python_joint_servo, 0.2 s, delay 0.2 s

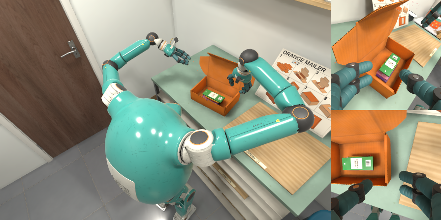R joints 95 66 -64 107 -84 82 -25, 480 -144 225, 23 19 -95, 1 -98 -19, 40, tips 0 -29 146, 12 28 147, -12 28 146. L joints 49 71 -21 103 -64 62 -111, 498 190 243, 28 -80 -53, -85 -46 25, 40, tips 0 29 146, 12 -28 147, -12 -28 147. Torso joints 482. Base. Camera -281 -439 979, 43 50 -75, 65 -75 -12
right.servo_j([1.662, 1.147, -1.120, 1.875, -1.459, 1.437, -0.438])
right.gripper.move(0.040)
right.move_thumb(0.000, -0.029, 0.146)
right.move_index(0.012, 0.028, 0.147)
right.move_middle(-0.012, 0.028, 0.146)
left.servo_j([0.853, 1.232, -0.359, 1.792, -1.115, 1.087, -1.939])
left.gripper.move(0.040)
left.move_thumb(0.000, 0.029, 0.146)
left.move_index(0.012, -0.028, 0.147)
left.move_middle(-0.012, -0.028, 0.147)
torso.move(0.482)
base.move(0.000, 0.000, 0.000)

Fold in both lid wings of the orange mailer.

right.servo_j([1.602, 1.188, -1.039, 1.697, -1.384, 1.447, -1.229])
right.gripper.move(0.039)
right.move_middle(-0.012, 0.027, 0.146)
left.servo_j([1.052, 1.175, -0.471, 1.672, -1.199, 1.280, -2.055])
